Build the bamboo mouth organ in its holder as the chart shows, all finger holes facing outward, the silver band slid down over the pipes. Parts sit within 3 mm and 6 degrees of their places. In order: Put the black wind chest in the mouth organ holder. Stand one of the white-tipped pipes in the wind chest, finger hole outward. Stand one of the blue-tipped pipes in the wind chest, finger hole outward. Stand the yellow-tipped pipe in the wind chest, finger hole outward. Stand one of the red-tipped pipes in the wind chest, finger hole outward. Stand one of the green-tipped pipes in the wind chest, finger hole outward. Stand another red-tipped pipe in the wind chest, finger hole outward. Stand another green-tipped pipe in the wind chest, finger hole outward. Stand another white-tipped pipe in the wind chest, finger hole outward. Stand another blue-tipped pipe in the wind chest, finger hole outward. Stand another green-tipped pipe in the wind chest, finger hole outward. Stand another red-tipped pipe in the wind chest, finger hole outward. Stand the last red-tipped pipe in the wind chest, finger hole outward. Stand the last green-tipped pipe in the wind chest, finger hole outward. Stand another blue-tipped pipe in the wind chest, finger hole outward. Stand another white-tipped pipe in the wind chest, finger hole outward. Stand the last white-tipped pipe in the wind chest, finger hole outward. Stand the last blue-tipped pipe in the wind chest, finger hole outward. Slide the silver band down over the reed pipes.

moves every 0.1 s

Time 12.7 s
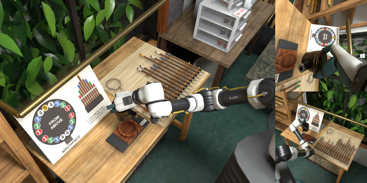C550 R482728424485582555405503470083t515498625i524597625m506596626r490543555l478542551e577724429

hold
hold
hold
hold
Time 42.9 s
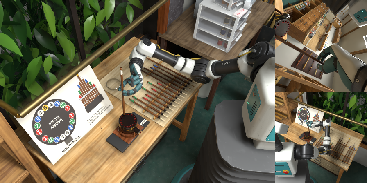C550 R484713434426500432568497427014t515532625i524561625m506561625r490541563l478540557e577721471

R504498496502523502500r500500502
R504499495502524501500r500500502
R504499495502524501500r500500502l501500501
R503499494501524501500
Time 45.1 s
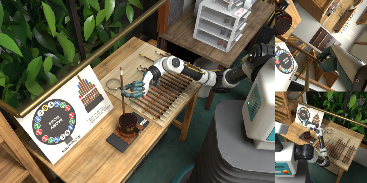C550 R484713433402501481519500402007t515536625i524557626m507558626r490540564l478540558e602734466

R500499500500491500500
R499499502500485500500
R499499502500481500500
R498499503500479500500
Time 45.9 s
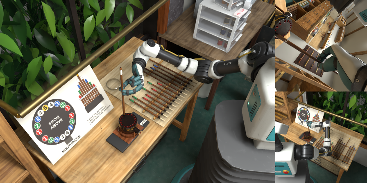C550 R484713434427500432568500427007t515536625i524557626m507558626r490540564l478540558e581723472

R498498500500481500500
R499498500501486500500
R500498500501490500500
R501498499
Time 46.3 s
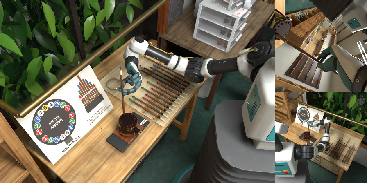C550 R484713434441500419581500441007t515536625i524557626m507558626r490540564l478540558e568716469

hold
hold
hold
Rt500502499
Rt500501500i500499500m500499500
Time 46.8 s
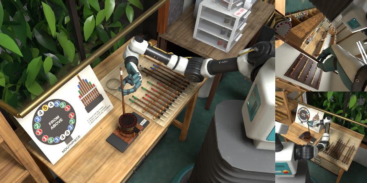C550 R484713434441500419581500441007t515536625i524557626m507558626r490540564l478540558e568716468

Rt500499500i500501500m500501500
Rt500497500i500504500m500504500
Rt500495500i500505500m500505500
Rm500503500
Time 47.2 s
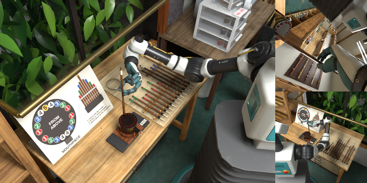C550 R484713434441500419581500441011t515534625i524560626m507560626r490540564l478540558e568716468

Rt500498500r500500501l500500501
Rt500500499i500500499r500500502
Rt500501499i500499499
R502499498500506500500m500499500l501500501
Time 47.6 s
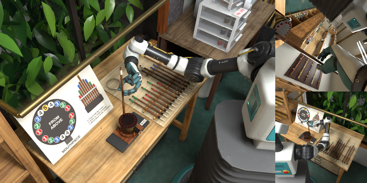C550 R484713434441500419581500441015t515532624i524562625m507562626r490540565l478540558e568716468

R503499497500513500500
R504498497500519499500
R504498496500523500500
R504499495500526500500
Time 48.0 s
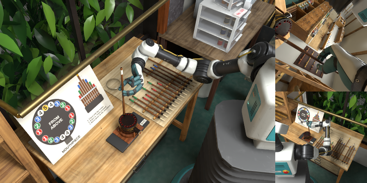C550 R484713434422501437563500422015t515532624i524561625m507561626r490540566l479540559e582723472

R504499495500526500500
R504498494500526500500
R503499493500526501500
R502498493500525501500
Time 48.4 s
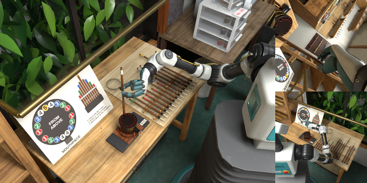C550 R484713433405501470530500405015t515532624i524561625m507561626r490540566l479540559e599731470

R501498494500524501500
R501498495500520501500
R501499497500515500500
R500499498500509500500
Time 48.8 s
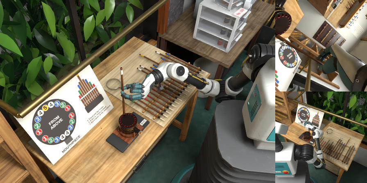C550 R485713433400501498502500400015t515532624i524561625m507561626r490540566l479540559e605740453

R500499499
hold
hold
hold
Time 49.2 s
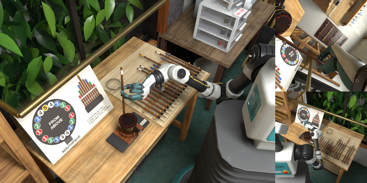C550 R485713433400500502498500400015t515532624i524561625m507561626r490540566l479540559e605741450

hold
R500499498
hold
R500499498
hold
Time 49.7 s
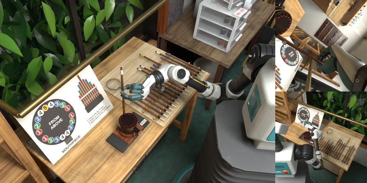C550 R484713433400500501499500400015t515532624i524561625m507561626r490540566l479540559e605741450

hold
R500499499
Rt500504500i500495500m500494499
hold
Rt500504500i500495500m500494500
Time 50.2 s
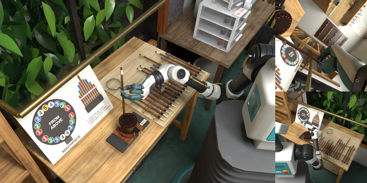C550 R484713433400500501499500400008t515534624i524558625m507557625r490540566l479540559e605741450

Rt501500500i500495500m499500500
Ri500495500
Rt500502500i499499500m500498500
Rt500504499i499500499m500497499r500500499
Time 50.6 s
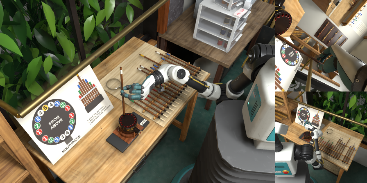C550 R484713433400500501499500400007t515533625i524555626m506556626r490540566l479540559e605741450

Rl500500499
Rt500504499i500499499m500498499r500500498
hold
Rl500500499
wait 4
R500498499
hold
hold
hold
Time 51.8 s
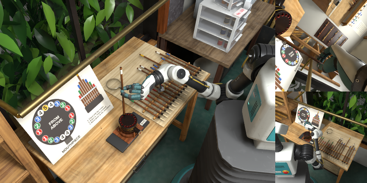C550 R484713433400501501499500400006t515534625i524556625m507555625r491540564l479540558e605741450

R501499500500495500500
R501499501500490500500
R500499503500485500500
R499499503500481500500
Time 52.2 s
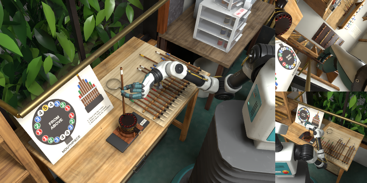C550 R484713433401500489511500401006t515534625i524556625m507555625r491540564l479540558e604737461

R499499503500479499500
R499498502500477499500
R498498502500476500500
R498498502500477500500
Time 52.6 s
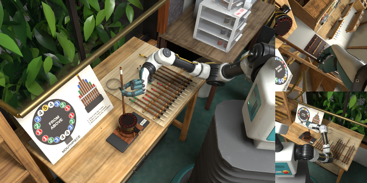C550 R484713434408501462538500408006t514534625i524556625m507555625r491540564l479540558e594728473

R498498502500477500500
R498498502500477500500
R498498502500478500500
R498498501500481500500
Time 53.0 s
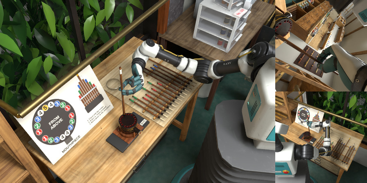C550 R484713434427500431569499427006t514534625i524556625m507555625r491540564l479540558e578721471

R499498499501485500500
R500498498501490500500
R501498499
hold
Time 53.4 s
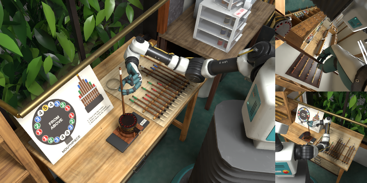C550 R484713434439500421579500439006t514534625i524556625m507555625r491540564l479540558e569717469

hold
hold
Ri500499500
R500498498500499500500t500501500m500499500
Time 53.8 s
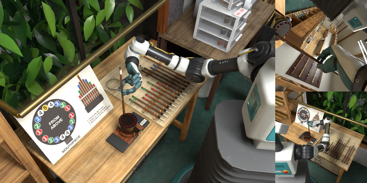C550 R484713434439501421579500439007t514534625i524556625m507555625r491540564l479540558e569717469

Rt500499500i500501500m500501500
R501498499500500500500t500497500i500503500m500503500
Rt500496500i500504500m500504500
Rt500497500m500503500
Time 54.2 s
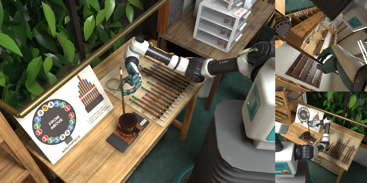C550 R484713434439500420580500439013t514531625i524559625m507559626r491540564l479540558e569717469

Rt501500500i500503500m500503500r500500501l500500501
Rr500500502
Rt501502500
Rl500500501
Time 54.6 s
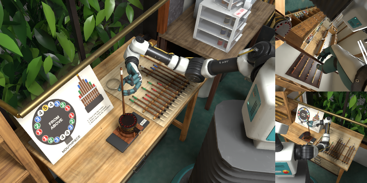C550 R484713434439500421579500439014t515532625i524561625m507561626r491540566l479540559e569717469

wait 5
R502498499
hold
hold
hold
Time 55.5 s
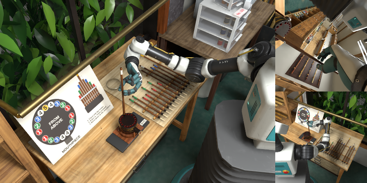C550 R484713434439500420580500439014t515532625i524561625m507561626r491540566l479540559e569717469

R508498508
R515500519501500499500
R517506528502503495500
R514512531503506490500
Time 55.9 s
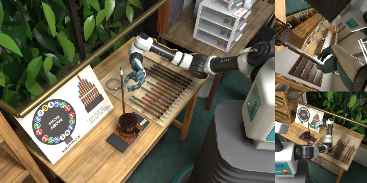C550 R489715443437505422578497437014t515532625i524561625m507561626r491540566l479540559e574716474

R512516536505509486500
R512517538506511483500
R513517538507512482500
R512516537508512482500
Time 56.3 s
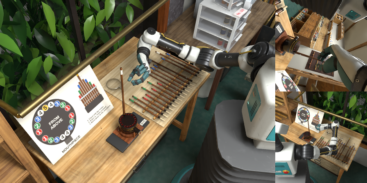C550 R493724460430528435564486425014t515532625i524561625m507561626r491540566l479540559e583714484

R512515536508513482500
R513515535507513481500
R514514535507513482500
R514514534507513482500
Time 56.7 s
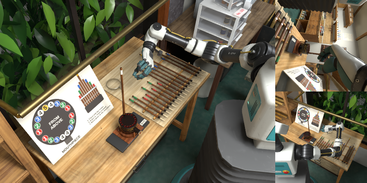C550 R499732476430554452544480413014t515532625i524561625m507561626r491540566l479540559e591710491

R515514533507513482500
R515513532507514482500
R516512532508514483500
R518512532508514483500
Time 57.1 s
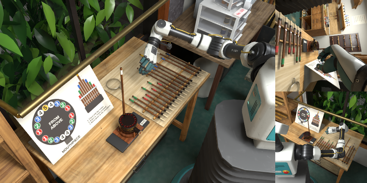C550 R505739492440575472520481404014t515532625i524561625m507561626r491540566l479540559e598706496

R519512532507514483500
R520512531507514483500
R520512531507515483500
R521512530507515484500
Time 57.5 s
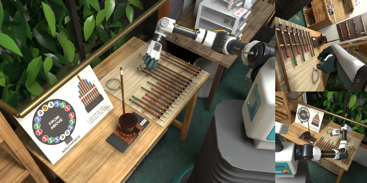C550 R514746506456590492495488401014t515532625i524561625m507561626r491540566l479540559e603702500

R523512529508515484500
R524511529508516484500
R525511529508516484500
R526511529508516485500
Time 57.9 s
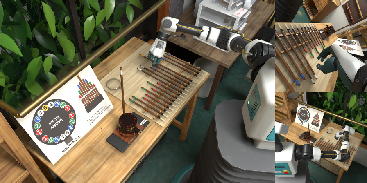C550 R525752520479597510471503404014t515532625i524561625m507561626r491540566l479540559e608698503

R527511528508516485500
R529511529508516485500
R531512529508516485500
R532513530508516486500
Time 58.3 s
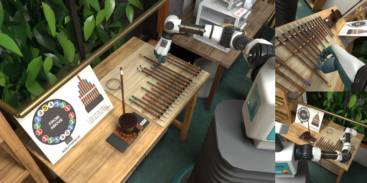C550 R538757534504597523452522415014t515532625i524561625m507561626r491540566l479540559e612696504

R532513529508515487500
R530513526507513488500
R521514518504508492500
R510514508502503497500
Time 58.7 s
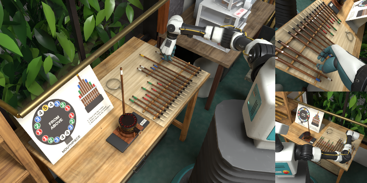C550 R549764544521594528444535425014t515532625i524561625m507561626r491540566l479540559e613697504

R503510502
R502505499
hold
hold
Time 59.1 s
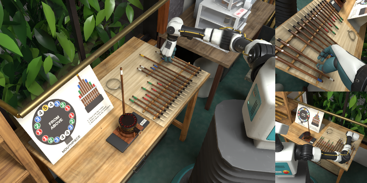C550 R550767544521593529444536425014t515532625i524561625m507561626r491540566l479540559e612699503

hold
R502505500500501500500
R503512501
R504516500500501500500
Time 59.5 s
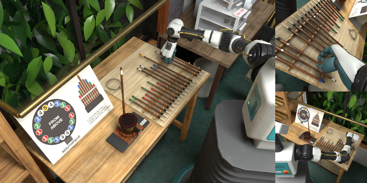C550 R550770545522593528443536426014t515532625i524561625m507561626r491540566l479540559e612701502

R503514500
R503512501
R502510500
R502506500
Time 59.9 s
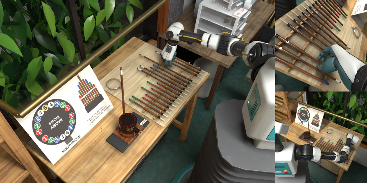C550 R551776545522593528443536426014t515532625i524561625m507561626r491540566l479540559e609704499

R501503499
hold
hold
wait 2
Rt500506500i499495500m500494500
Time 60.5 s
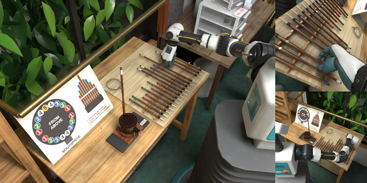C550 R551777546522593528443536426014t515532625i524561625m507561626r491540566l479540559e609705499

hold
Rt500506500i500495500m500494500
Rt500501499i500494500m500499499
Rt500506498i500498499m499497498
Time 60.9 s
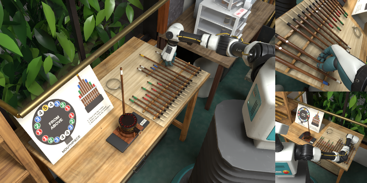C550 R551777546522593528443536426007t515535625i524556626m507557626r491540566l479540559e609705499

Rt501511496i499497498m499495497r500500499l500500499
Rt501517494i498496497m499493497r500500497l500500497
Ri498494498l501500497
Rr500500497
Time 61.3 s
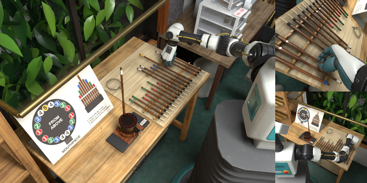C550 R551777546522593528443536426004t515537624i523557625m506556625r491540563l479540557e609705499

Ri499493498m500492497r499500497l501501498
Rl500500498
Rr500500497l500500498
Rt502515495r500501497l500500498
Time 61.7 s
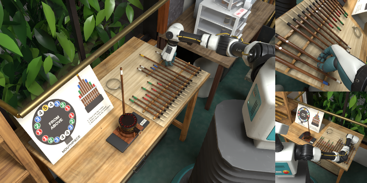C550 R551777546522593528443536426004t515537624i523556625m507556626r490540560l479540554e609705499

hold
Rr500501498l500501498
R501495498
R501484498r500501498l500501498
